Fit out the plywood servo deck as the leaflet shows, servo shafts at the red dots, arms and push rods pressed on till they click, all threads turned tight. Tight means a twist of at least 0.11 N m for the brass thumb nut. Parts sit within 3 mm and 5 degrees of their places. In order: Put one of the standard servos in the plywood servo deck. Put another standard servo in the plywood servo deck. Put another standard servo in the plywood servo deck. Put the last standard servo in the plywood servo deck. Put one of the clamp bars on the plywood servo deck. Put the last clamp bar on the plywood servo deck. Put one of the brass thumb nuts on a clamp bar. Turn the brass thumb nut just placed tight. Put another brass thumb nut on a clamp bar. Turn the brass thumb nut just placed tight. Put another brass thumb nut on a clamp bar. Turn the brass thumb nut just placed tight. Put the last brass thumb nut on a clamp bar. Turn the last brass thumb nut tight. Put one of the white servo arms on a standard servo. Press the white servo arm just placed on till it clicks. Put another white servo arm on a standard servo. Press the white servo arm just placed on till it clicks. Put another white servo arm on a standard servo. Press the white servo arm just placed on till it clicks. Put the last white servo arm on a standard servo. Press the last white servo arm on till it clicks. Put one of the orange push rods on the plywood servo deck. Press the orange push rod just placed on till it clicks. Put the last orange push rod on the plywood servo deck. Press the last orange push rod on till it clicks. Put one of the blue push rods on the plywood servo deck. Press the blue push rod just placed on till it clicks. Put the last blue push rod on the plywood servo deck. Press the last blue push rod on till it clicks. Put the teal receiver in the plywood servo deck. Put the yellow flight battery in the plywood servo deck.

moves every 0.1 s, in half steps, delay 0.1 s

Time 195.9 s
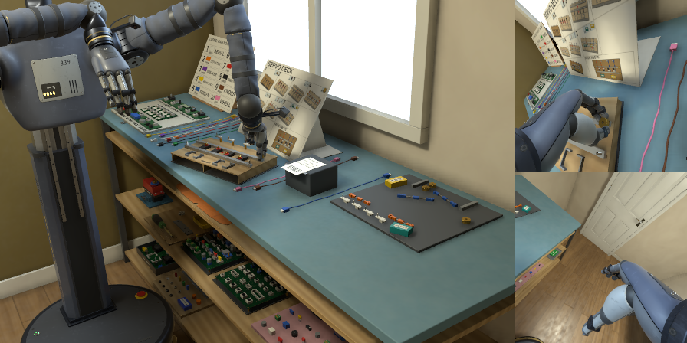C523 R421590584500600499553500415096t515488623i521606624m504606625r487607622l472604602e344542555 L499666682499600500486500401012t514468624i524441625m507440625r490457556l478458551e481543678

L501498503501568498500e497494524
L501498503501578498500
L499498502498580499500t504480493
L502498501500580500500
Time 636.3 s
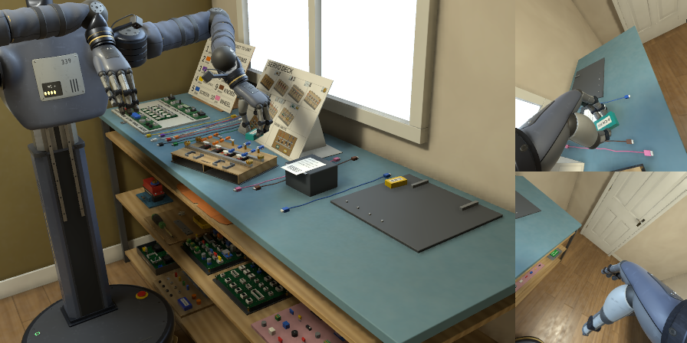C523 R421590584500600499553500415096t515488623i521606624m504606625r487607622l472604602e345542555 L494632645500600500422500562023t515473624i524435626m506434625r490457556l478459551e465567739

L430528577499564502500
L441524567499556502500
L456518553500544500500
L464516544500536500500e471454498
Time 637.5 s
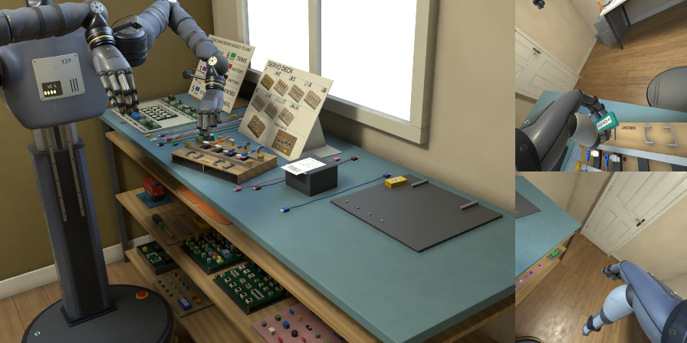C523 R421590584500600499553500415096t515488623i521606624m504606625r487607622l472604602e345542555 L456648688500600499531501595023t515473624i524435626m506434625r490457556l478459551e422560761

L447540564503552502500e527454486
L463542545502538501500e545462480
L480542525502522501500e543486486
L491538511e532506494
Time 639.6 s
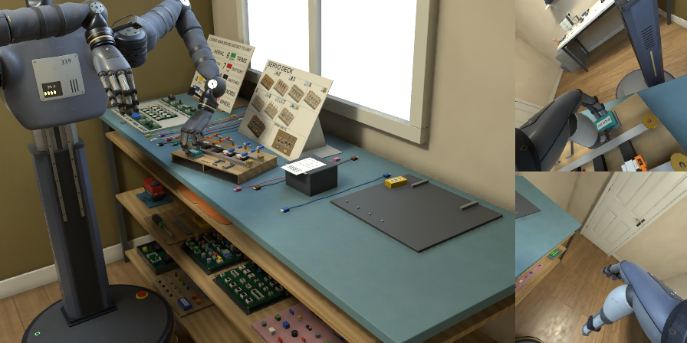C523 R421590584500600499553500415096t515488623i521606624m504606625r487607622l472604602e345542555 L443667702499600501567500574023t515473624i524434626m506434625r490457556l478459551e433559758

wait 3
Lt500494499i499503499m500503499
Lt499500500i500501500m500501500
Lt500501500i500498500m500498500
Lt500503500i500497500m500497500
L500502500t500503500i500496500m500496500
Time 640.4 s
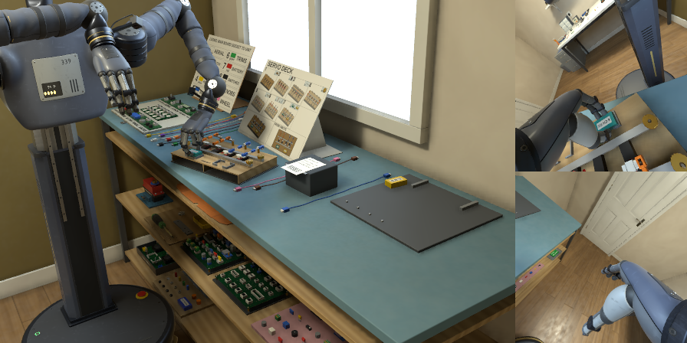C523 R421590584500600499553500415096t515488623i521606624m504606625r487607622l472604602e345542555 L443667702499600501567500574025t515475625i524434626m506434625r490457556l478459551e433559758

Lt500506500i500493500m500494500r500501502l500501501
Lr500503503l501503503
Lt500503500r500502506l501502505
Li500499500r500501504l500501503
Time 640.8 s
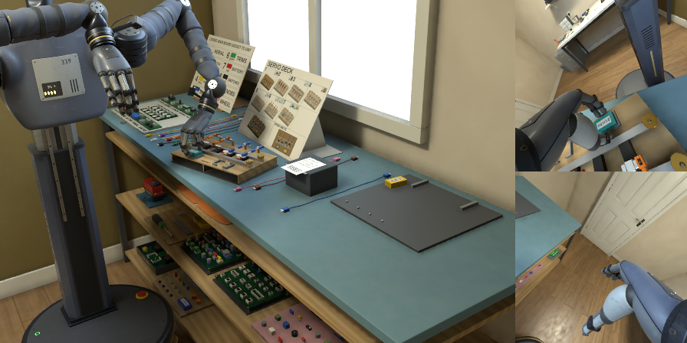C523 R421590584500600499553500415096t515488623i521606624m504606625r487607622l472604602e345542555 L443667702499600501567500574037t515479625i524427626m506427625r490459558l478460552e434559758

Lr500500503l500500502
Lr500500502l500500502
hold
Lr500500502
Lr500500502l501500502
hold
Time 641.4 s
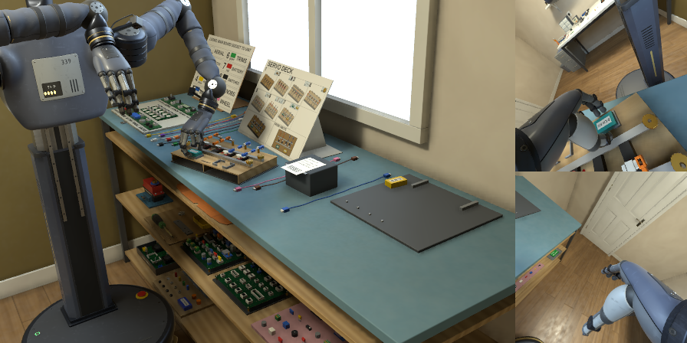C523 R421590584500600499553500415096t515488623i521606624m504606625r487607622l472604602e345542555 L443667702499600501567500574039t515480625i524426626m506426625r490460564l479461558e434559758

Lr500500502e493508503
Ll500500501e477524512
Le461538518
Le456546518
Le455546517
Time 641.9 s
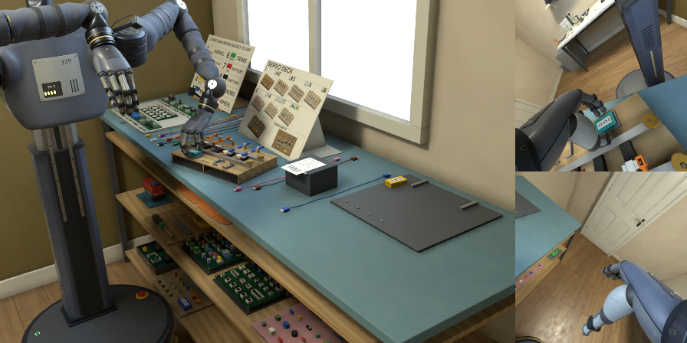C523 R421590584500600499553500415096t515488623i521606624m504606625r487607622l472604602e345542555 L444667702499600501567500574039t515480625i524426626m506426625r490460566l479461559e429563760

Le459544513
hold
hold
hold
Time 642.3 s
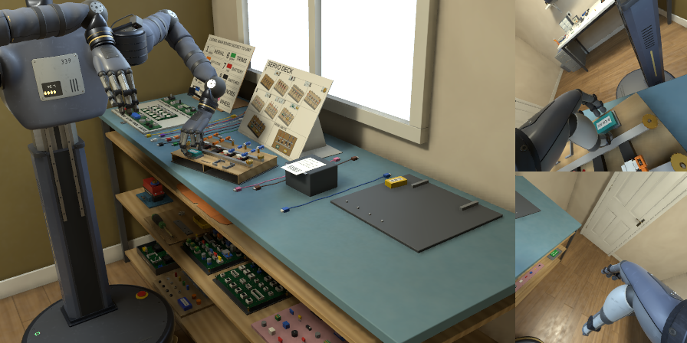C523 R421590584500600499553500415096t515488623i521606624m504606625r487607622l472604602e345542555 L443667702499600501567500575039t515480625i524426626m506426625r490460566l479461559e421571763

L500492500
L500484500e501484498
L501470498500498500500
L507458492500494500500
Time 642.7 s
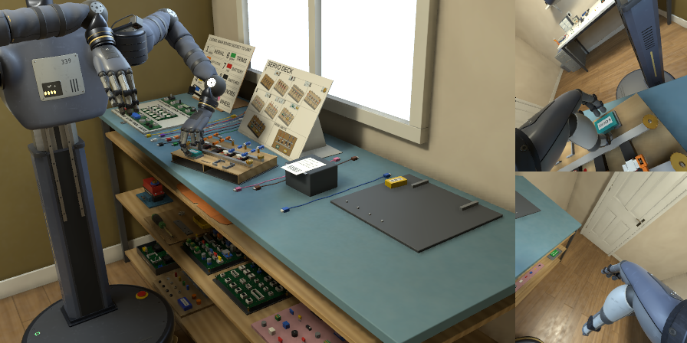C523 R421590584500600499553500415096t515488623i521606624m504606625r487607622l472604602e345542555 L443666702499600501567500575039t515480625i524426626m506426625r490460566l479461559e421570763

L520450482500482500500
L535448470500470500500
L553454455501454498500
L568464443501442498500
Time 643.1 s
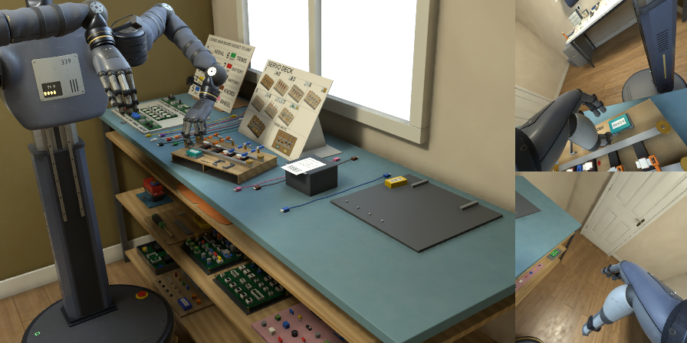C523 R421590584500600499553500415096t515488623i521606624m504606625r487607622l472604602e345542555 L448655698499600501557500582039t515480625i524426626m506426625r490460566l479461559e419565763

L576472436500434500500
L583474433500430500500
L584474431501428498500
L580476434501430498500
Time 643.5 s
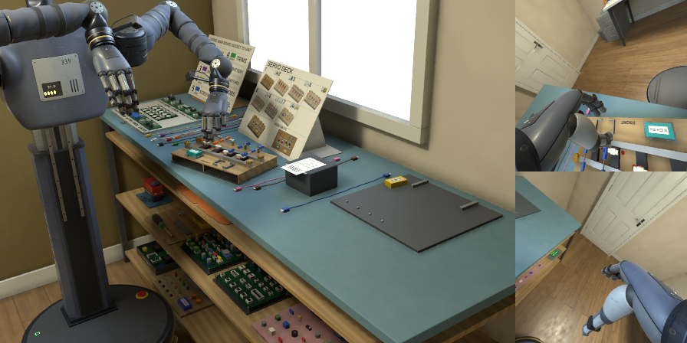C523 R421590584500600499553500415096t515488623i521606624m504606625r487607622l472604602e345542555 L464649685498600502513499599039t515480625i524426626m506426625r490460566l479461559e426563761

L568480443499442497500e565454467
L554484453499456497500
L544484461499460497500
L542486462499460497500e548468464
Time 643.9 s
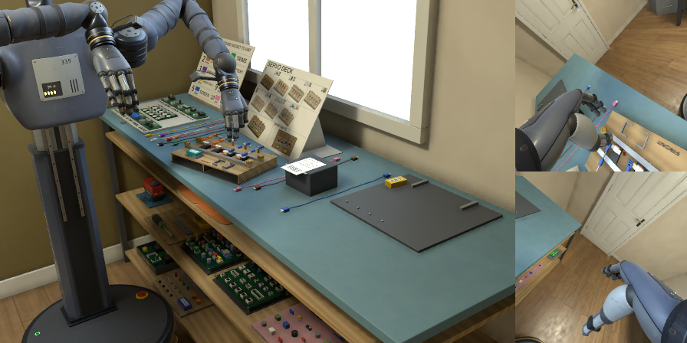C523 R421590584500600499553500415096t515488623i521606624m504606625r487607622l472604602e345542555 L478644673498600502471498596039t515480625i524426626m506426625r490460566l479461559e440554754

L545486457498460499500
L549486457500458500500
L543486468499464497500
L530490478499474497500
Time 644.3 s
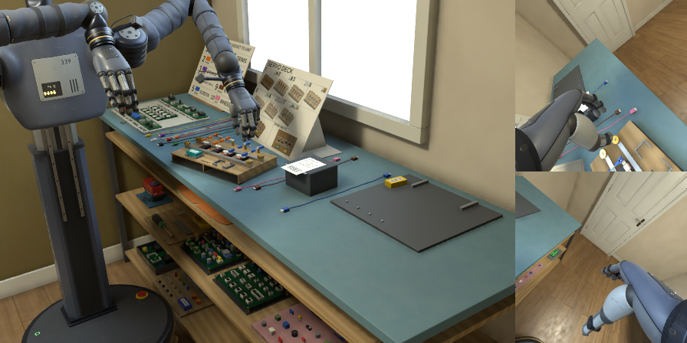C523 R421590584500600499553500415096t515488623i521606624m504606625r487607622l472604602e345542555 L488641664498600501444498583039t515480625i524426626m506426625r490460566l479461559e449554749

L513494489
L505496496500496500500
hold
hold
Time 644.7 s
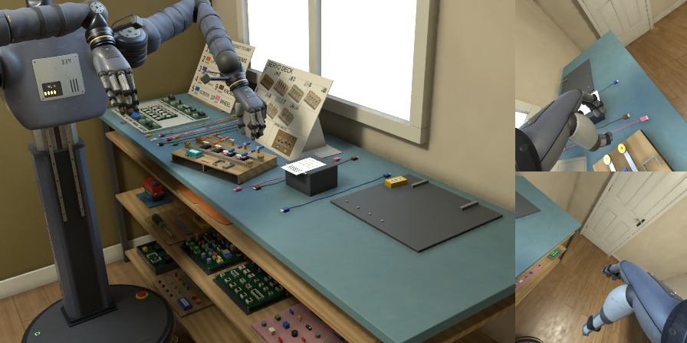C523 R421590584500600499553500415096t515488623i521606624m504606625r487607622l472604602e345542555 L492640661499600501435499576039t515480625i524426626m506426625r490460566l479461559e452558748

hold
B503500500
B509500500
B517500500
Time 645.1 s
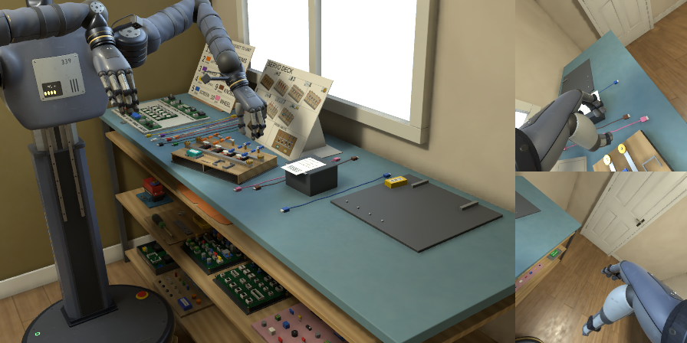C523 R422590584500600499553499415096t515488623i521606624m504606625r487607622l472604602e345542554 L492640661499600501435499576039t515480625i524426626m506426625r490460566l479461559e452558748

B523500500
B530500500
B536500500
B542500500
